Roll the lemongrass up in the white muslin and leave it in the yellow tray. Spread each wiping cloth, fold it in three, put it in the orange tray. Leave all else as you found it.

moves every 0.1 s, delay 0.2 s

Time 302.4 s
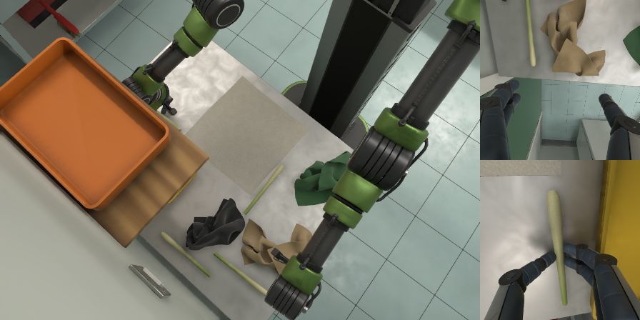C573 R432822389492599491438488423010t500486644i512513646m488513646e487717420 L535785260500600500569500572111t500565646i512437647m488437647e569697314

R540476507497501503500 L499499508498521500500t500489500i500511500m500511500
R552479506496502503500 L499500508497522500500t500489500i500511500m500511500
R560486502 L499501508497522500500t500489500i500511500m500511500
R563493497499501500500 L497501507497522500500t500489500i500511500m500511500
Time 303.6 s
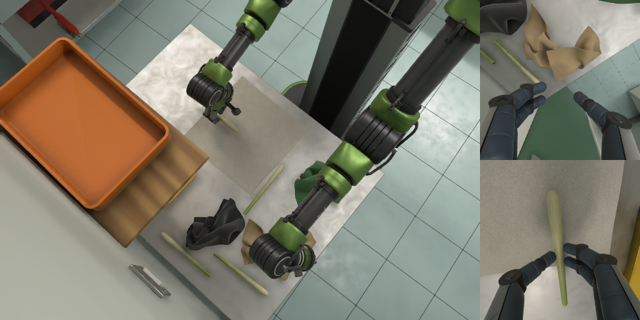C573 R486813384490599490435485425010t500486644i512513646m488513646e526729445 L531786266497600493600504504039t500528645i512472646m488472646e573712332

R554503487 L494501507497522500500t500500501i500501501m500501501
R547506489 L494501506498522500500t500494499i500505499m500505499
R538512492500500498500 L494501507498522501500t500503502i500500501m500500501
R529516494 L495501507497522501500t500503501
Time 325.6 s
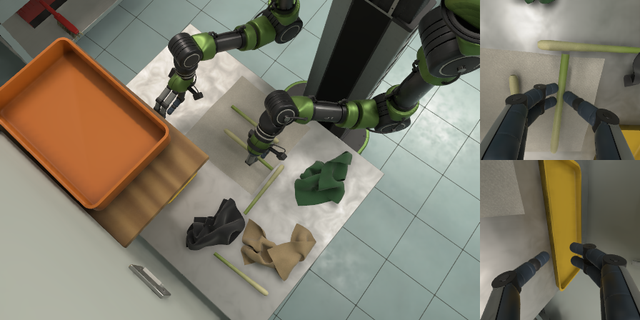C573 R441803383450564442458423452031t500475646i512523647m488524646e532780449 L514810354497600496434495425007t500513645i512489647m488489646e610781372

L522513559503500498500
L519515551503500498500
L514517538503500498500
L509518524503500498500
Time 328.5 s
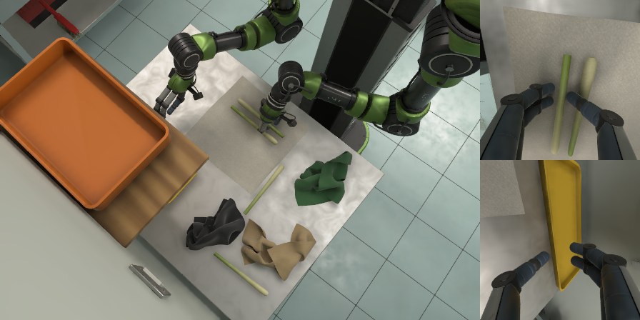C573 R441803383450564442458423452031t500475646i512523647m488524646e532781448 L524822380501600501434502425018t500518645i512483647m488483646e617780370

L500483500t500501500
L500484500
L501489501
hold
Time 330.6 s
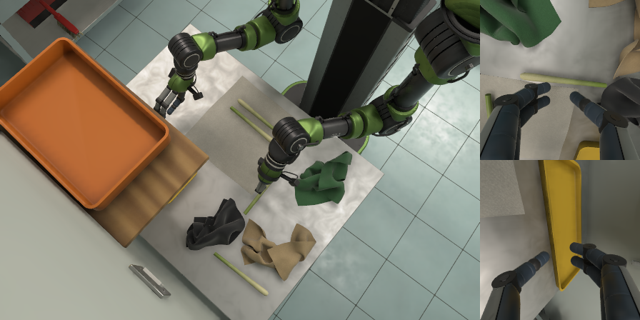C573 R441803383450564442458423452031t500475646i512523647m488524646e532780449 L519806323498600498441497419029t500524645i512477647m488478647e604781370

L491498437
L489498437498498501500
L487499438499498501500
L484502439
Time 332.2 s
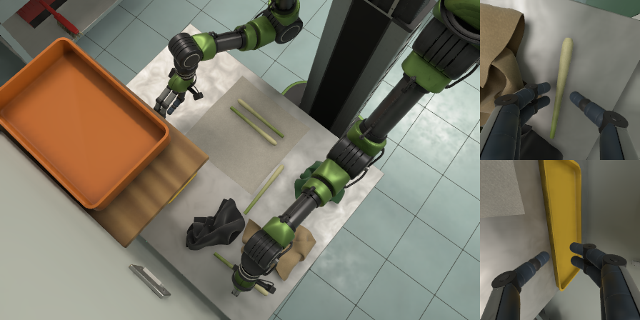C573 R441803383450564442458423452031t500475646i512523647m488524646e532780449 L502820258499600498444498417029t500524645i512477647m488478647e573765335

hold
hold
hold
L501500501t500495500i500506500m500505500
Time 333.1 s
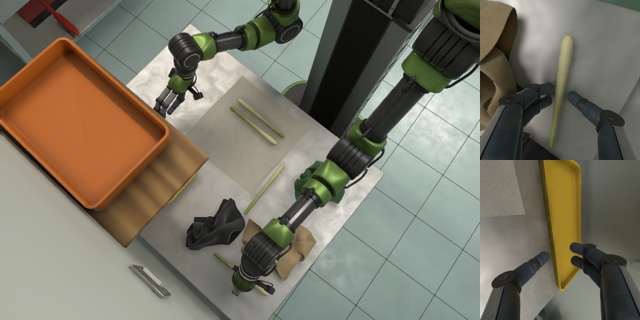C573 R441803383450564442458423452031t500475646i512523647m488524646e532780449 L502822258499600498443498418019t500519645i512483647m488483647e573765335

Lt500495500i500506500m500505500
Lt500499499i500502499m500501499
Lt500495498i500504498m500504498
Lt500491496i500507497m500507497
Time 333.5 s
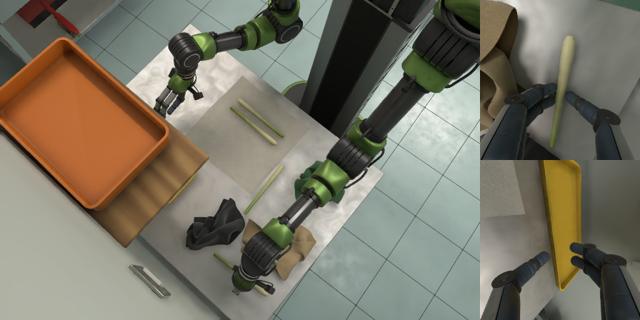C573 R441803383450564442458423452031t500475646i512523647m488524646e532780449 L502822258499600498443498418011t500515646i512488647m488487647e573765335

Lt500489495i500508496m500508497
L501500501i500508497
Lt500490496
hold
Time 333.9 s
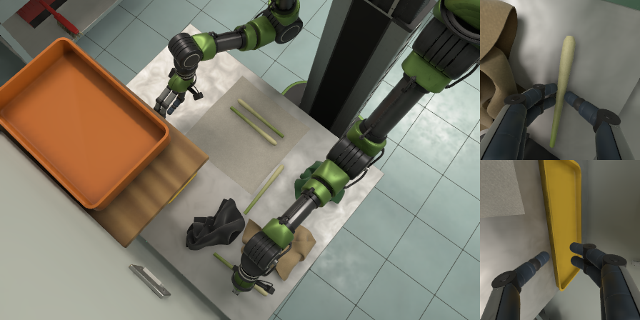C573 R441803383450564442458423452031t500475646i512523647m488524646e532780449 L502822258499600498443498418009t500514645i512488646m488487646e573765335

L501498501
L501495501
L501489501
L501481502
L503472507499500501500
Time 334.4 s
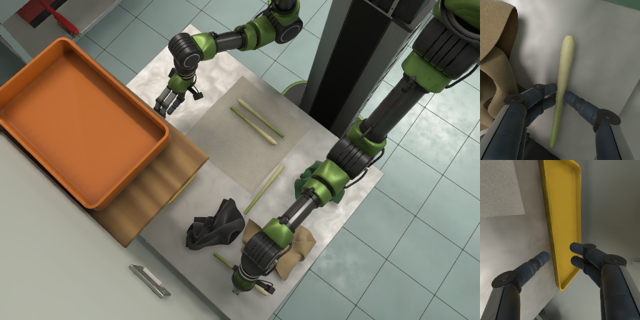C573 R441803383450564442458423451031t500475646i512523647m488524646e532780449 L502822258499600499443498418009t500514644i512488646m488487646e573766336

L505464514
L509465526
L512473540499501500500
L514484552
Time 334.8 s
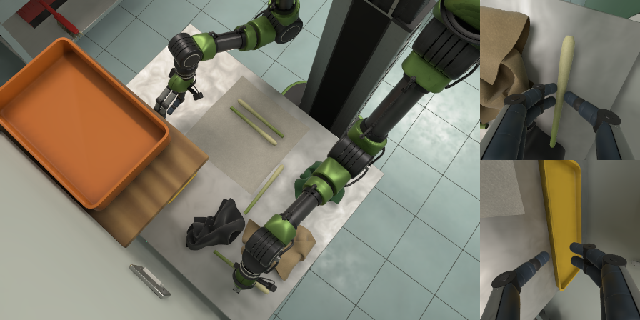C573 R441803383450564442458423451031t500475646i512523647m488524646e532780449 L503812261498600497444497418009t500514644i512488646m488487646e576768339

L514491560500502500500
L513495563
L513498565501502500500
L512499565
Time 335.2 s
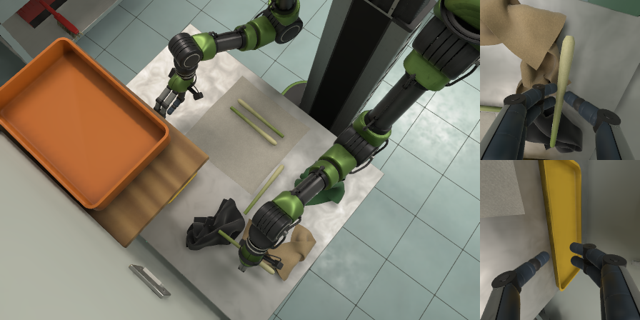C573 R441803383450564442458423452031t500475646i512523647m488524646e532780449 L508806278497600496442496419009t500514644i512488646m488487646e584775351

L511500565501502499500
L509500565
L506500566501501499500
L504501566502501499500
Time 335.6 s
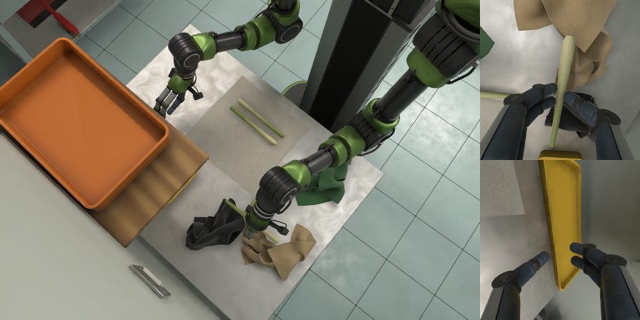C573 R441803383450564442458423452031t500475646i512523647m488524646e532780449 L512806301498600497441496420009t500514644i512488646m488487646e593779363

L503501566
L502502565502502499500
L502502565502502499500
L503503565
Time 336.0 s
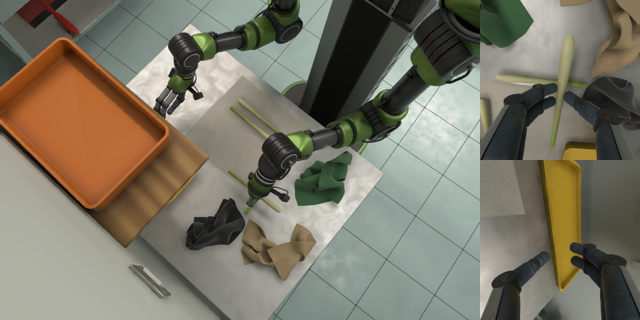C573 R441803383450564442458423452031t500475646i512523647m488524646e532780449 L513806323499600498440497420009t500514644i512488646m488487646e601780369

L504503565502501499500
L505504565502501498500
L508504565502501498500
L512505564502501499500
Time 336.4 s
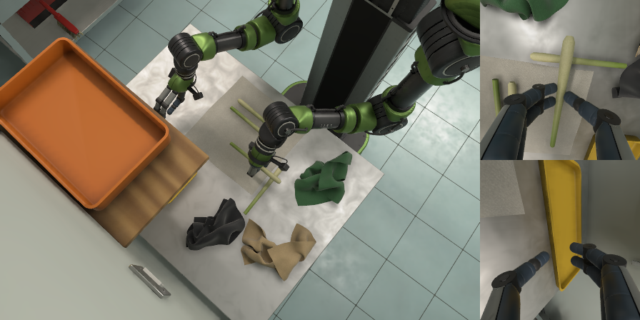C573 R441803383450564442458423452031t500475646i512523647m488524646e532780448 L514808346500600499438499421009t500514644i512488646m488487646e606781372

L515507563
L518509562
L520511562
L519514556
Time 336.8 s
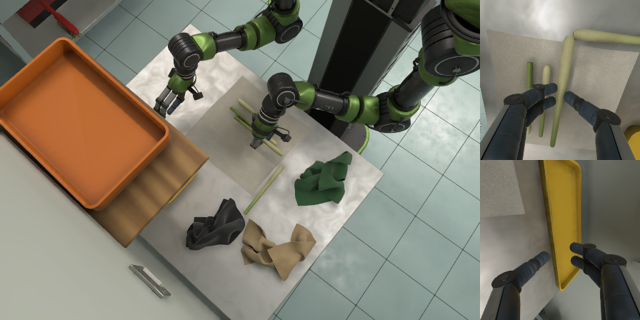C573 R441803383450564442458423452031t500475646i512523647m488524646e532781448 L518810368501600500437501422009t500514644i512488646m488487646e611781372

L516519546
L511520532
L506520518
L503516508t500491497i500509496m500508497
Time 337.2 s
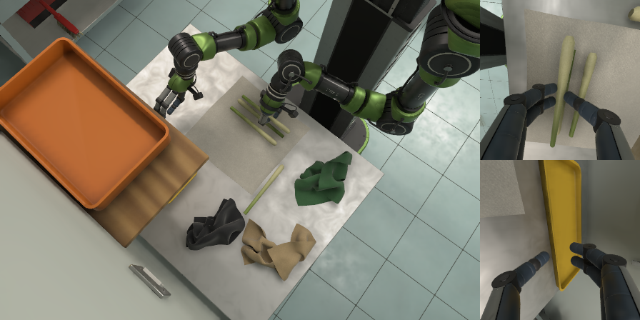C573 R441803383450564442458423452031t500475646i512523647m488524646e532781448 L524815386501600500437501422009t500514644i512488646m488487646e613781371

L500513502
L499509499
L497505497
L497502496
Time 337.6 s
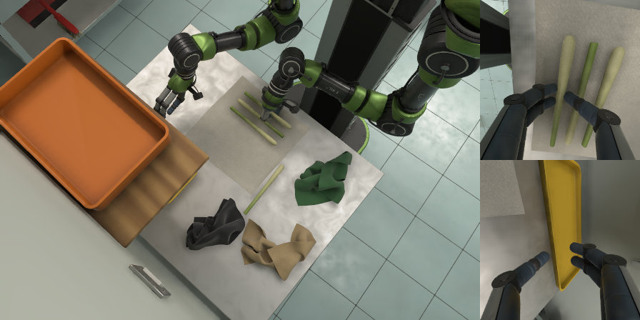C573 R441803383450564442458423452031t500475646i512523647m488524646e532781448 L525821389501600501437501422009t500514645i512488646m488487646e614781370

L496501495
L496500494
L496500494
L497499495
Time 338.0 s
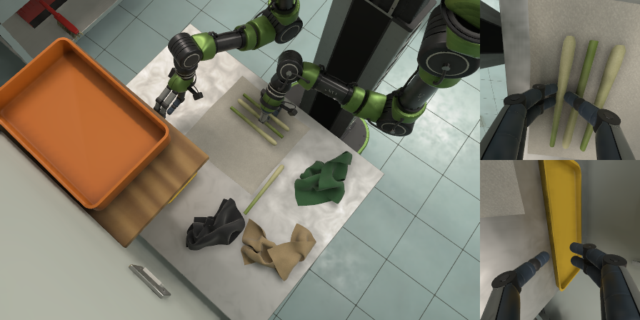C573 R441803383450564442458423452031t500475646i512523647m488524646e532781448 L524822388501600501437502422009t500514645i512488646m488487646e613781371

L498500497
L499499498
hold
hold
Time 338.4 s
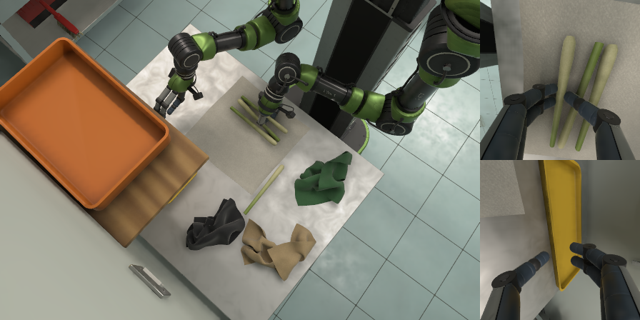C573 R441803383450564442458423452031t500475646i512523647m488524646e532781448 L522822386501600501437502422009t500514645i512488646m488487646e613781371

hold
Lt500493498i500506498m500506498
Lt500498499i500502499m500502499
Lt500501500i500499500m500499500
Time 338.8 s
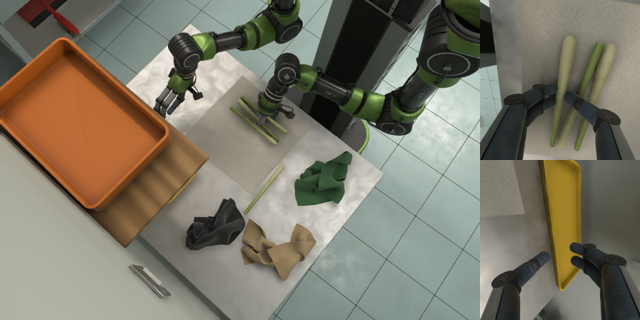C573 R441803383450564442458423452031t500475646i512523647m488524646e532781448 L522822386501600501437502422009t500514645i512488646m488487646e613781371

Lt500502500i500498500m500498500
Lt500503500i500497500m500497500
Li500497500m500497500
Lt500502500
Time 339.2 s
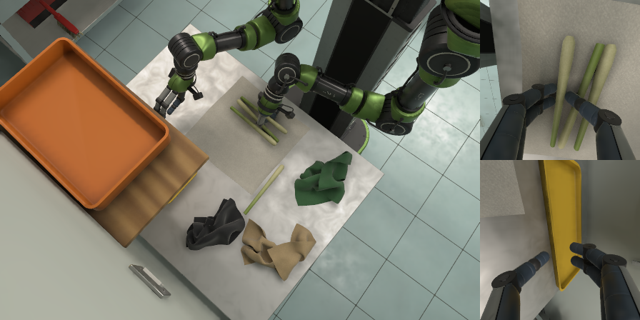C573 R441803383450564442458423452031t500475646i512523647m488524646e532781448 L522822386501600501437502422013t500517645i512486646m488486646e613781371

Li500497500m500498500
hold
hold
hold
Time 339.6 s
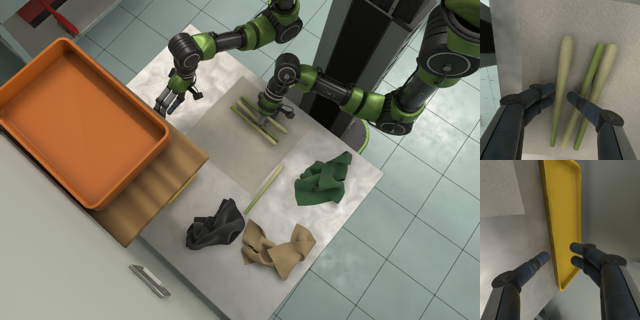C573 R441803383450564442458423452031t500475646i512523647m488524646e532781448 L522822386501600501437502422018t500519645i512483646m488483646e613781371

L501494500
L501489500
L501484501
L501484501m500499500
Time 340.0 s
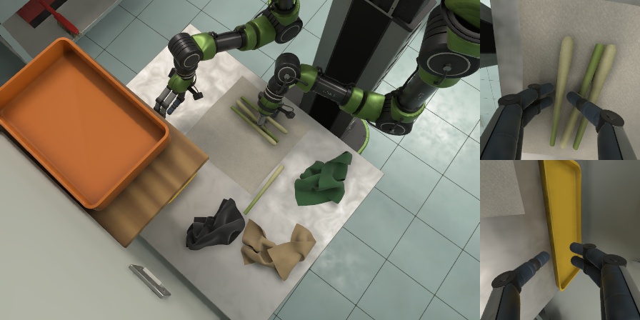C573 R441803383450564442458423452031t500475646i512523647m488524646e532781448 L522820386501600501437502422019t500519645i512482646m488482646e612781371

L501488501t500501500
hold
Li500499500
L501499500
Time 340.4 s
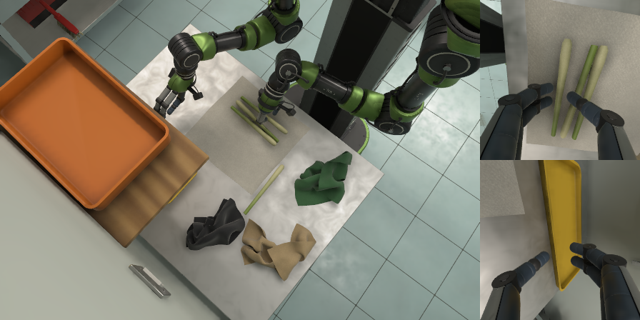C573 R441803383450564442458423452031t500475646i512523647m488524646e532781448 L522816386501600501437502422020t500519645i512482646m488482646e612781371

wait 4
R501500501e501497500 L501500500e501497500
Re502493501 Le501493500
Re503490502 Le502490499
R501500500e503487502 Le503487499
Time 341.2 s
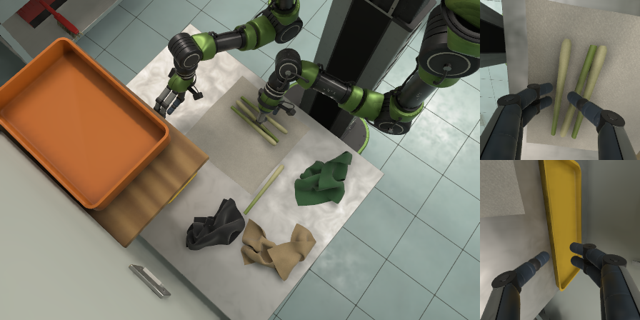C573 R441803383450564442458423451031t500475646i512523647m488524646e532780449 L522816386501600501437502422021t500520645i512481646m488482646e612780371

Re503485502 Le503485499
Re504483502 Le503483499
Re504480503 Le503481499
Re504478503 L501501501e503479499
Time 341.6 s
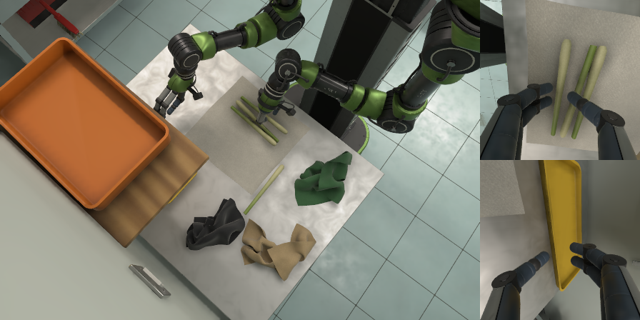C573 R441803383450564442458423452031t500475646i512523647m488524646e533775449 L522816386501600501437502422021t500520645i512481646m488482646e613775371

Re504476503 Le503477499
Re504475502 Le503475499
Re503474502 L501500500e502474499
Re503474502 Le502474499
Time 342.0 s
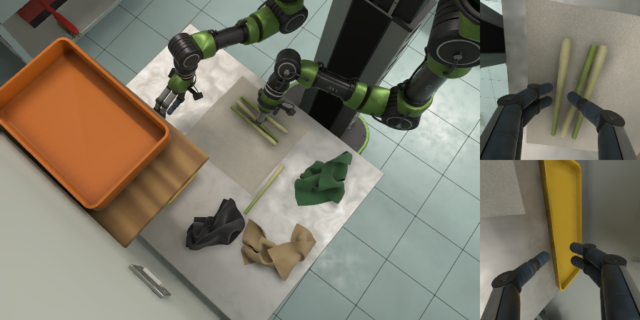C573 R441803383450564442458423451031t500475646i512523647m488524646e535767450 L522816386501600501437502422021t500520645i512481646m488482646e613767371

Re502474501 Le501474500
Re502474501 Le500474500
Re501474501 Le500474500
Re500474500 Le499474500
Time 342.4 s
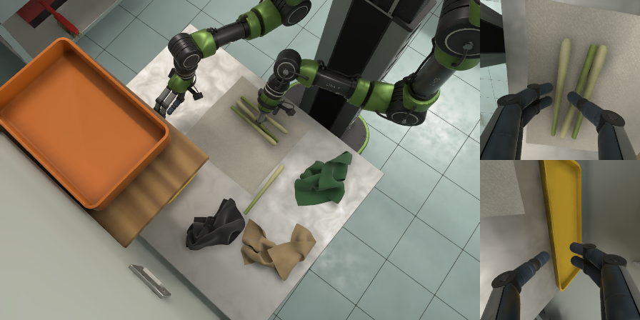C573 R441803383450564442458423452031t500475646i512523647m488524646e536758451 L522816386501600501437502422021t500520645i512481646m488482646e614758371

Re500474500 Le498474501
Re499474499 Le498474501
Re499474499 Le497474501
Re498474499 Le496474501
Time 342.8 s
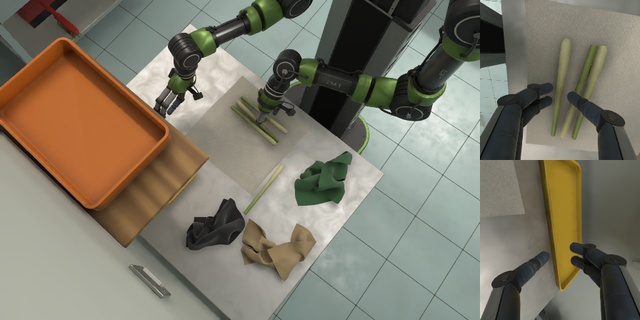C573 R441803383450564442458423452031t500475646i512523647m488524646e536749451 L522816386501600501437502422021t500520645i512481646m488482646e613749371

Re497474498 Le496474501
Re497474498 Le495474502
Re496474498 L501498500e494474502
Re496477498 Le495476502
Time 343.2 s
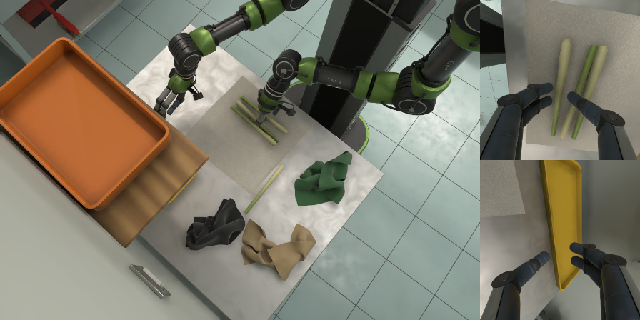C573 R441803383450564442458423452031t500475646i512523647m488524646e535740450 L522816386501600501437502422021t500520645i512481646m488482646e612740371

R501498500e496480498 Le495480502
Re497484498 Le496484501
Re497487498 Le496487501
hold
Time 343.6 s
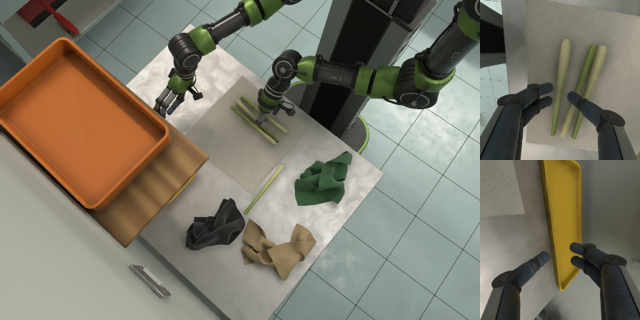C573 R441803383450564442458423452031t500475646i512523647m488524646e533732449 L522816386501600501437502422021t500520645i512481646m488482646e610733372

Re499492499 Le498492501
hold
R501498501
hold
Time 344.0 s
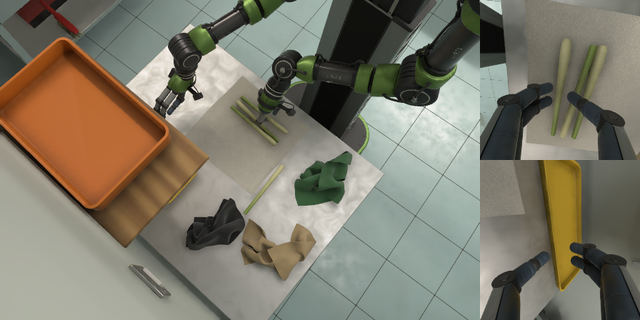C573 R441803383450564442458423452031t500475646i512523647m488524646e533730449 L522816386501600501437502422021t500520645i512481646m488482646e609730372

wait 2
L501499500t500501500i500499500m500498500
L501497496500496500500t500503500i500497500m500497500
L501494490500492501500
L501491482501487501500
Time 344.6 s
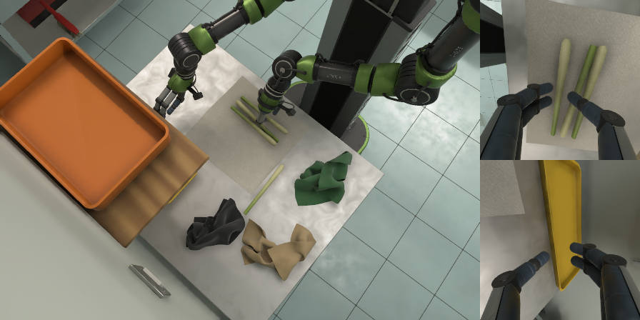C573 R441803383450564442458423452031t500475646i512523647m488524646e533729449 L522816386501600501438502421023t500521645i512480647m488480646e609730372

L501489476501482502500
L500488472501479502500
L500488471501478502500
L500491471501478501500
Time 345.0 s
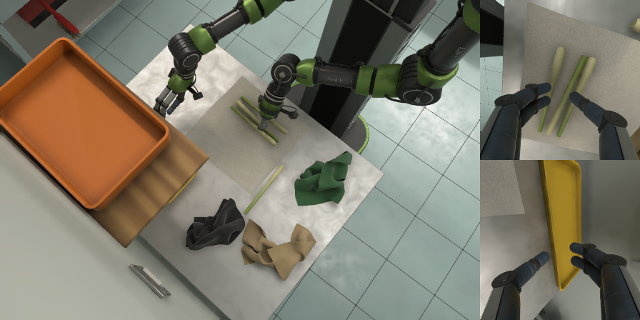C573 R441803383450564442458423452031t500475646i512523647m488524646e533729449 L522812378499600503454502411027t500523645i512478647m488479646e610730372

L500493471501478501500
L500496471501479501500
L500497471501479501500
L500499471502479500500
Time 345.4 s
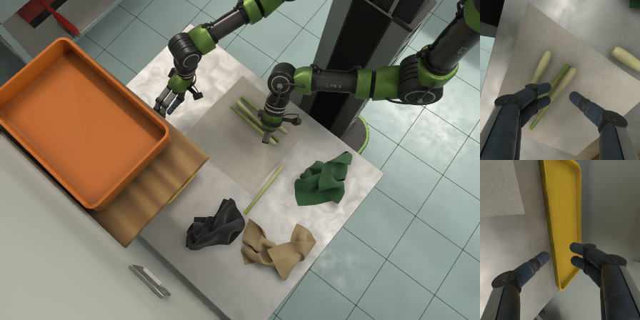C573 R441803383450564442458423452031t500475646i512523647m488524646e533729449 L521810368497600504479503402027t500523645i512478647m488479646e609730372

L501500471502478500500
L501500471502478500500
L500500472502478500500
L500500472503478500500
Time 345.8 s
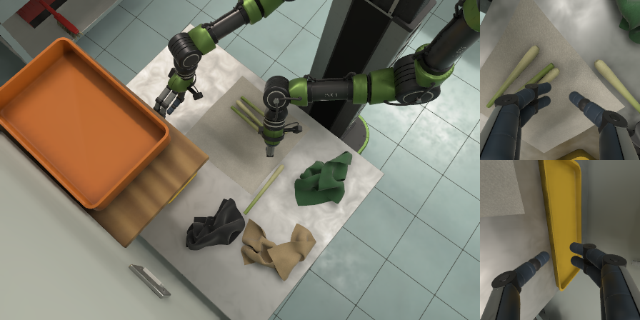C573 R441803383450564442458423452031t500475646i512523647m488524646e533729449 L521810358495600506505506400027t500523645i512478647m488479646e606730372

L500501472503478500500
L500501471503478500500
L501502471502479500500
L501502471502479500500
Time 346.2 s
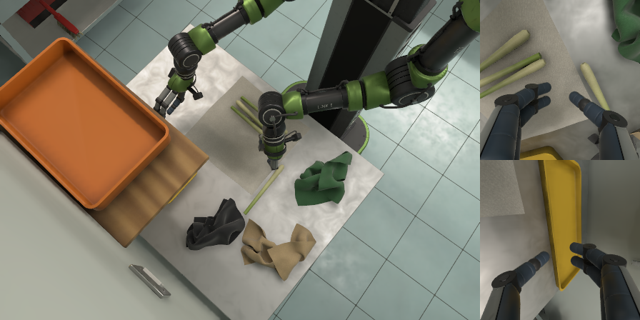C573 R441803383450564442458423452031t500475646i512523647m488524646e533729449 L520810348493599508531510405027t500523645i512478647m488479646e601729371

L501503472502479499500
L500504472503478499500
L500504472503478500500
L501505471502478500500
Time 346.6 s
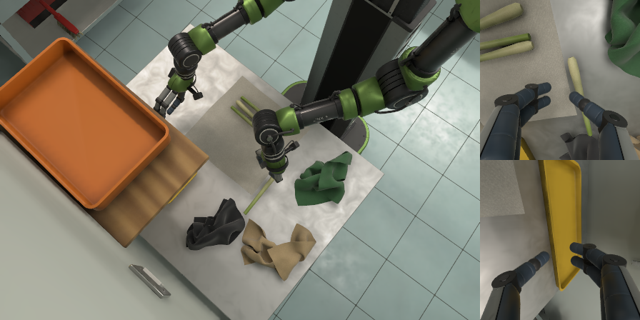C573 R441803383450564442458423452031t500475646i512523647m488524646e533729449 L520812338492599510554513417027t500523645i512478647m488479646e595729369

L501506473502479500500
L501505477502483500500
L501504484502487500500
L501502491
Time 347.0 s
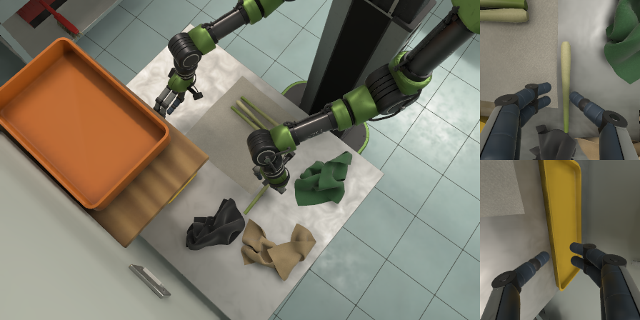C573 R441803383450564442458423452031t500475646i512523647m488524646e533729449 L520814328489599510573515433027t500523645i512478647m488479646e589727364

hold
hold
hold
L500502501
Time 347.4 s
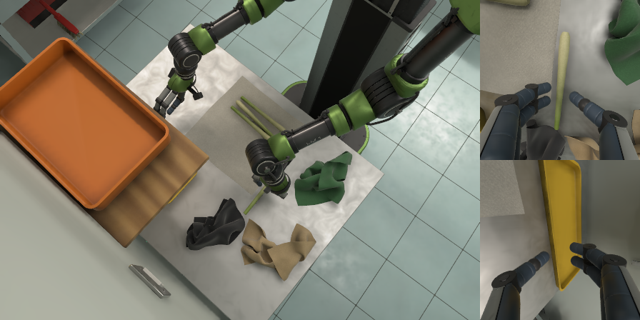C573 R441803383450564442458423452031t500475646i512523647m488524646e533729449 L520814326488599511577516438027t500523645i512478647m488479646e588727363

L500505501499500499500
L499509501
L499512502499500499500
L500513502499500499500
L500513502498500499500
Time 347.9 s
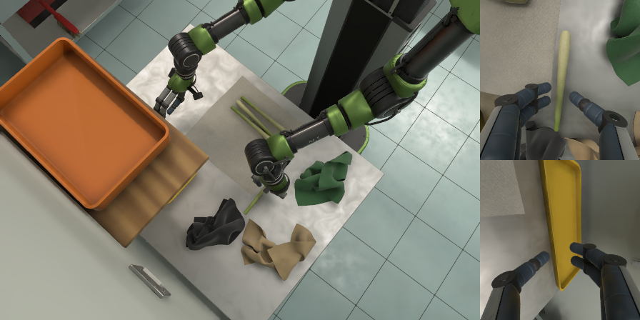C573 R441803383450564442458423452031t500475646i512523647m488524646e533729449 L520817326489599510577515438027t500523645i512478647m488479646e586726362

L499511502
L500508502499500499500
L500504501
hold
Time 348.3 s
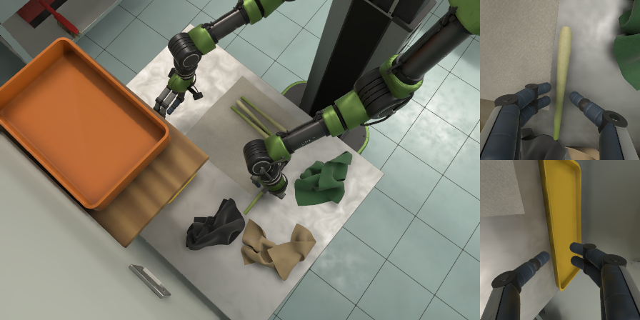C573 R441803383450564442458423452031t500475646i512523647m488524646e533729449 L519821327490599508577513438027t500523645i512478647m488479646e583725362

hold
hold
L501501500t500496500i500505500m500505500
hold
Li500505500
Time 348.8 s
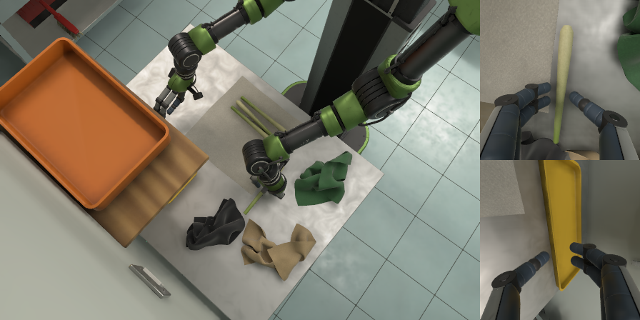C573 R441803383450564442458423452031t500475646i512523647m488524646e533729449 L519822327491599508577512438025t500522645i512479647m488479646e582725362

Lt500496500i500505500m500505500
Li500505500m500505500
Lt500496501i500505500m500505500
Lt500497501i500505500m500505500
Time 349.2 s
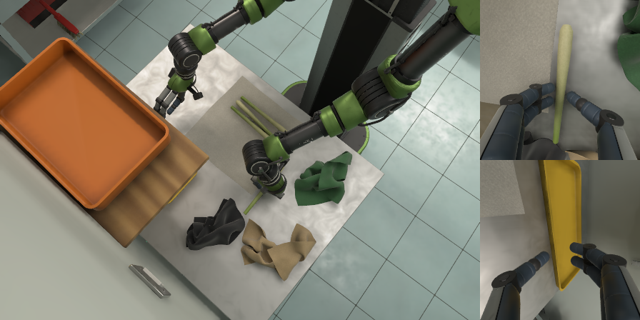C573 R441803383450564442458423452031t500475646i512523647m488524646e533729449 L519822327491599508577512438014t500517645i512485647m488486647e582725361

Lt500501500i500501500m500501500
Lt500496498i500503498m500503498
Lt500492496i500506497m500506497
Lt500490496i500508497m500508497
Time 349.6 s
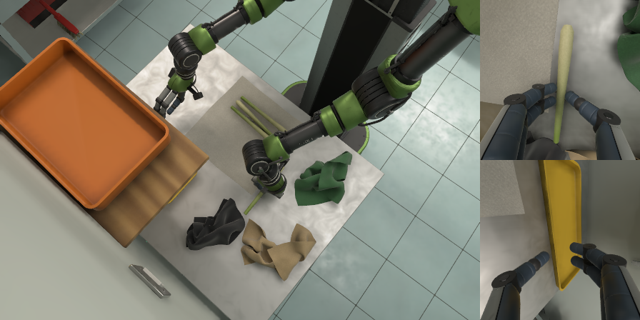C573 R441803383450564442458423452031t500475646i512523647m488524646e533729449 L519822327491599508577512438012t500516645i512487647m488487647e582725361

hold
Li500508497
hold
R503499502501500499500t500498499i500503500m500503500 L501499501
R507499505504500496500 L501496501
R512498510508500493500t500498500m500502500 L501490501500499500500
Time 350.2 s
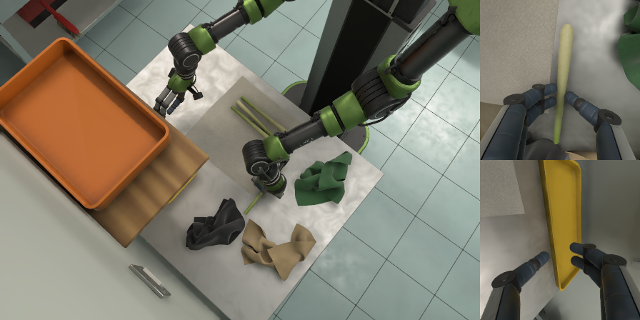C573 R441803383450564442458424451032t500475646i512524647m488524646e533729449 L519822327491599508577512438010t500515644i512488646m488488646e582725362

R518498516512500490500 L501484502500496500500
R523497522514500488500 L500477508499492499500
R526498527515501487500 L499470519499486498500
R528498530516501487500 L499471527499482498500
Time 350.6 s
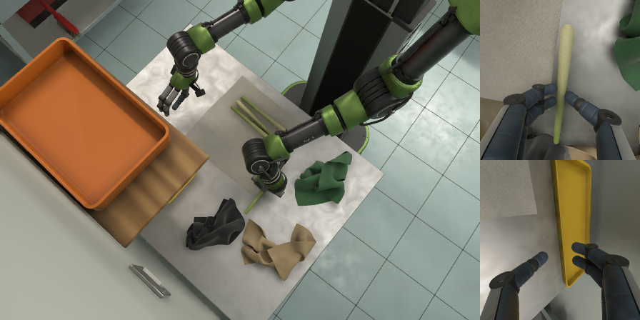C573 R446802388457576451450435443036t500473646i512526647m488526646e533729449 L519818328491599508580512441010t500515644i512488646m488488646e584726363

R529498532516500487500 L498478532499479498500
R531499535516500486500 L498488532499478498500
R533501539516500486500 L498495531500478499500
R535505543515500487500 L498498530500478499500
